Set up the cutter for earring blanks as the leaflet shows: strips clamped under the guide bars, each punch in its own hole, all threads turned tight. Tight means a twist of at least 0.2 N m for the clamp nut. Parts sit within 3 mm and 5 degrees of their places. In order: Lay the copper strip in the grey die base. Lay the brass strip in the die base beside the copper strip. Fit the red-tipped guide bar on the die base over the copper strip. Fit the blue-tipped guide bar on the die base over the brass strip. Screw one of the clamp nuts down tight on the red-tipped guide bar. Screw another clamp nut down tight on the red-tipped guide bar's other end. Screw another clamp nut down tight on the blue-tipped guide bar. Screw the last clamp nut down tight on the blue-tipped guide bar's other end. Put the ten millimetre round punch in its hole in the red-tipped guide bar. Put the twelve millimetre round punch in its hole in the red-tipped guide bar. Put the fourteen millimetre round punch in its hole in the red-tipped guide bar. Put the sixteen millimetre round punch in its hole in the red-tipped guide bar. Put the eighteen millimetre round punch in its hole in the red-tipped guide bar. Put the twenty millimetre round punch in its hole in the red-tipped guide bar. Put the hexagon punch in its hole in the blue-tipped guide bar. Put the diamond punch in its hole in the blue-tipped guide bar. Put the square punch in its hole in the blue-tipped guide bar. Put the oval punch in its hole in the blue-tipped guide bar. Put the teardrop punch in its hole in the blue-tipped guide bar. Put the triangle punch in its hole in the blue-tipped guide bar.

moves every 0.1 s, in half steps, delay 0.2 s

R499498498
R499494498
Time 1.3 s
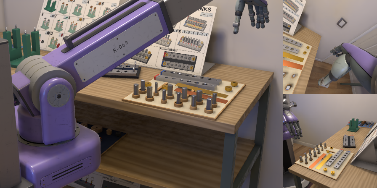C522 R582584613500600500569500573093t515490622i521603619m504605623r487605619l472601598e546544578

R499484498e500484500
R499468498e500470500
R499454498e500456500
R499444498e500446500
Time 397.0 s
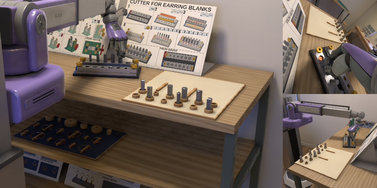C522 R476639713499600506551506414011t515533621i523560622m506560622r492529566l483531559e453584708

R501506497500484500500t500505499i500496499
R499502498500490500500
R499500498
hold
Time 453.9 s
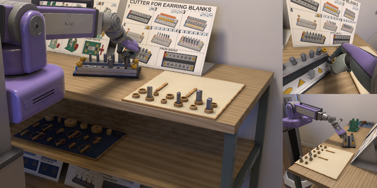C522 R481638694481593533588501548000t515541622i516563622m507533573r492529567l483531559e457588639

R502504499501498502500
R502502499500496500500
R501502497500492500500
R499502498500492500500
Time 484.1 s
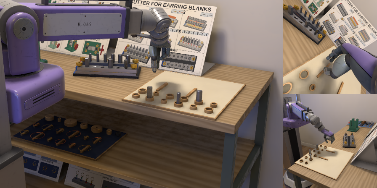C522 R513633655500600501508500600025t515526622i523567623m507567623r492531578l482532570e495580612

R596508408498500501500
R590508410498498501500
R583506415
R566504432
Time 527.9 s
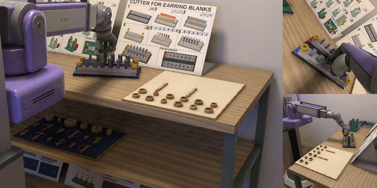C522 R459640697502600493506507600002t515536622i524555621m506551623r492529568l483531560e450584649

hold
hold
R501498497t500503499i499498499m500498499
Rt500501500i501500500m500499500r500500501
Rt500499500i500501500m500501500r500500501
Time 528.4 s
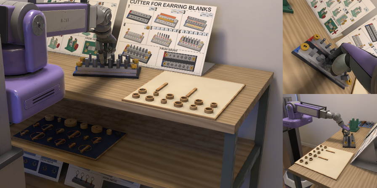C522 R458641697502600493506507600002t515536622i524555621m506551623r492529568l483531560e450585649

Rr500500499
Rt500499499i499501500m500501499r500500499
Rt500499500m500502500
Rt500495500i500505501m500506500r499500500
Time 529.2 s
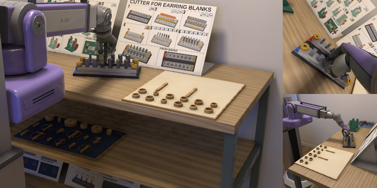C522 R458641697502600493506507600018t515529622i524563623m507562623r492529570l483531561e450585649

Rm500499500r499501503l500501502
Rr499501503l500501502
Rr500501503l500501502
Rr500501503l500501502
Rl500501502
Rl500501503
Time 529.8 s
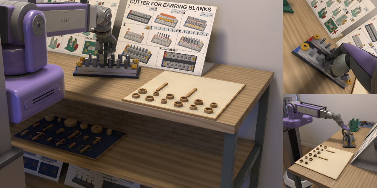C522 R458641697502600493506507600018t515531622i524564623m506564623r491531577l482532567e450585649

Rt500499500i500501500m500501500
R501494497t500496500i500504500m500505500
R501490497t500492500i500508500m500508500
R502482499t500490500i500510500m500510500
R502474499t500489500i500511500m500511500
R505462507501496502500t500489500i500511500m500511500
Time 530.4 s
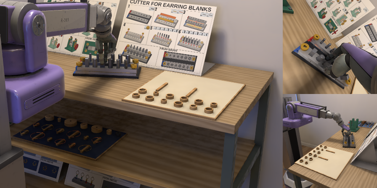C522 R458640697502600493506507600026t515527622i524568624m507568623r491532578l482533570e450584649

R511452517503490501500t500489500i500510500m500510500
R525438544505474502500t500493500
R536430568505460502500
R544426584506452504500
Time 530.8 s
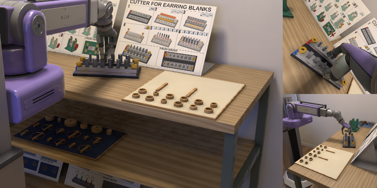C522 R459633699502600494503506600053t515514622i524582624m507582623r491532578l482533570e452579651

R546430581508452505500
R533452558506466504500
R520476531503480503500
R506490511503492501500
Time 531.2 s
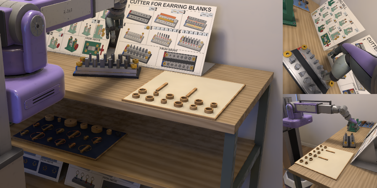C522 R467619714501600498472502596059t515510622i524585623m507585623r491532578l482533570e467568667

hold
R499498498
hold
hold
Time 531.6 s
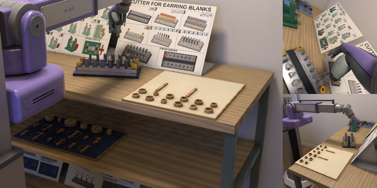C522 R470616719500600500464500593059t515510622i524585623m507585623r491532578l482533570e472566672

hold
hold
hold
hold
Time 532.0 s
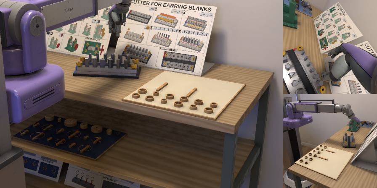C522 R470616719500600500464500593059t515510622i524585623m507585623r491532578l482533570e472566672

hold
hold
hold
hold
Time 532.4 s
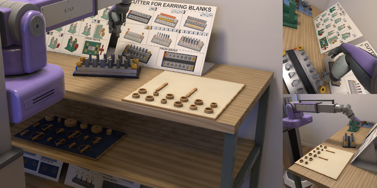C522 R470616719500600500464500593059t515510622i524585623m507585623r491532578l482533570e472566672

done
